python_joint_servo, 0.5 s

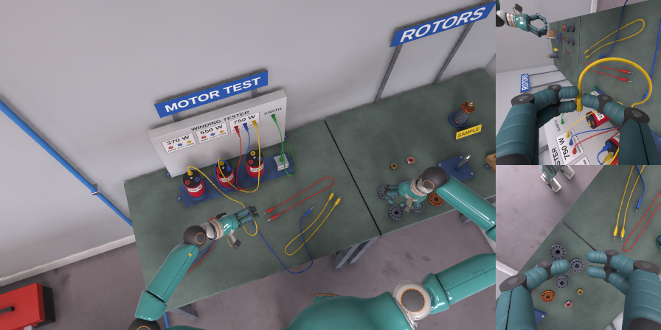R joints 120 116 -86 119 116 -82 -18, 398 -383 192, 8 20 -98, 69 70 20, 22, tips 0 -20 130, 12 19 130, -12 19 131. L joints 116 95 -84 117 -30 37 118, 490 118 270, 20 -85 -49, 1 50 -87, 4, tips 0 12 130, 12 -7 130, -12 -9 132. Torso joints 393. Base. Camera 80 200 1548, 42 -8 -90, -30 -95 -5
right.servo_j([2.091, 2.030, -1.506, 2.069, 2.016, -1.423, -0.318])
right.gripper.move(0.022)
right.move_thumb(0.000, -0.020, 0.130)
right.move_index(0.012, 0.019, 0.130)
right.move_middle(-0.012, 0.019, 0.131)
left.servo_j([2.029, 1.651, -1.473, 2.041, -0.516, 0.650, 2.058])
left.gripper.move(0.004)
left.move_thumb(0.000, 0.012, 0.130)
left.move_index(0.012, -0.007, 0.130)
left.move_middle(-0.012, -0.009, 0.132)
torso.move(0.393)
base.move(0.000, 0.000, 0.000)

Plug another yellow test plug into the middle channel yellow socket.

right.move_thumb(0.000, -0.021, 0.130)
right.move_middle(-0.012, 0.019, 0.130)
left.servo_j([2.029, 1.653, -1.474, 2.042, -0.517, 0.650, 2.058])
left.gripper.move(0.000)
left.move_thumb(0.000, -0.005, 0.118)
left.move_index(0.012, 0.004, 0.123)
left.move_middle(-0.012, 0.007, 0.122)
